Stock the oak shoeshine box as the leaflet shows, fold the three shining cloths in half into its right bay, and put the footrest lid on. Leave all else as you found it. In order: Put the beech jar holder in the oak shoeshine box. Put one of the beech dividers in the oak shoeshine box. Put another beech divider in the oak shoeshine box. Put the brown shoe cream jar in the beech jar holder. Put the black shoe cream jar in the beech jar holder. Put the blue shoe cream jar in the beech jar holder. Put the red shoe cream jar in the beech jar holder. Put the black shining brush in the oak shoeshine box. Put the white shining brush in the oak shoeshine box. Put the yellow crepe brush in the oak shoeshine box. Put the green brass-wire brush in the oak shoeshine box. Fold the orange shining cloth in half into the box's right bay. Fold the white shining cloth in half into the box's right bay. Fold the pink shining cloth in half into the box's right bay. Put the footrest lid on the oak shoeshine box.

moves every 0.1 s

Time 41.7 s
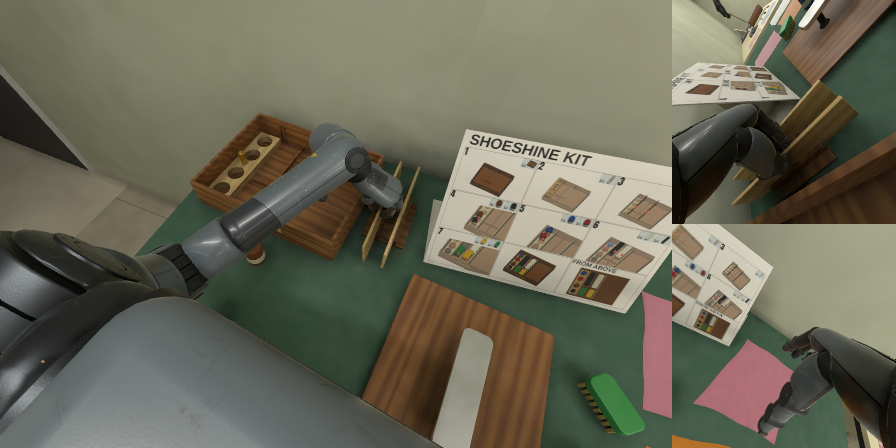C556 R661604261499600500548501588096t517487622i529606623m506607625r482607621e596602188 L526649359511597524408501540000t516463623i524446624m506446624r487460562e436611300 E529556

Lr500500497
hold
L499499500r500499497
L499496500
L500492500
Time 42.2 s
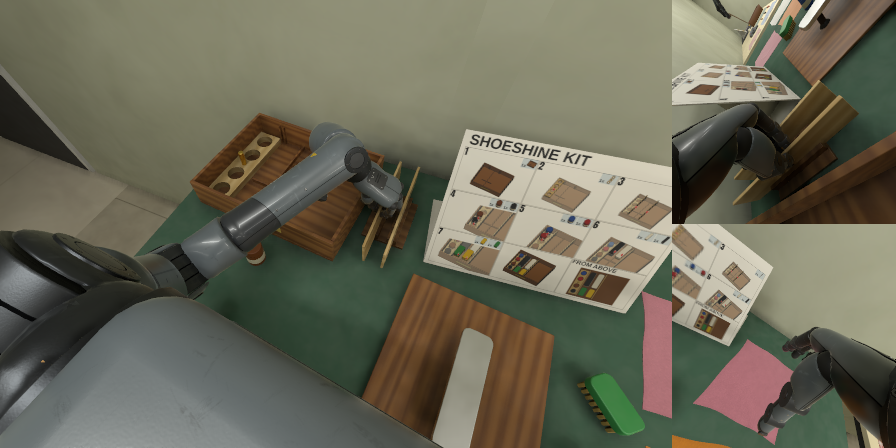C556 R661604261499600500548501588096t517487622i529606623m506607625r482607621e596602188 L526649359511597524408501540000t516463623i524446624m506446624r487459558e436611300 E529556

L500488500r500499499
L500486500
L500484500
L500483500
L499483500
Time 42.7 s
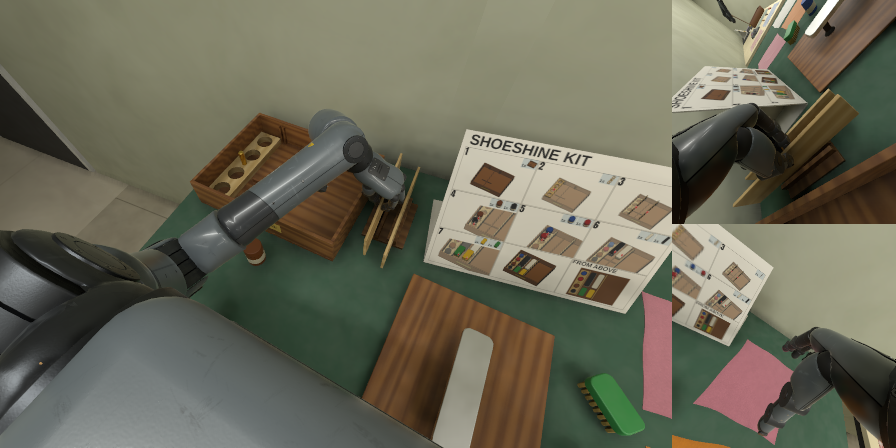C556 R661604261499600500548501588096t517487622i529606623m506607625r482607621e596602188 L526641359511597524408501540000t516463623i524446624m506446624r487458557e435610302 E529556

L498484500
L498483500
L498483501
L498484501
L497485501
